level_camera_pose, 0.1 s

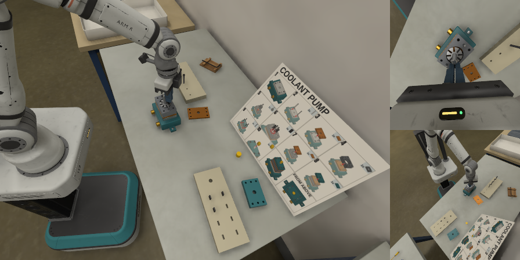R -66 568 527, 0 100 0, 34 0 94, 3. Base. Camera 693, 5 83 56, 100 -5 0
R484642382500600500534500594003 B500500500

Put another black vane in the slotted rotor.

R484643382500600500534500594000
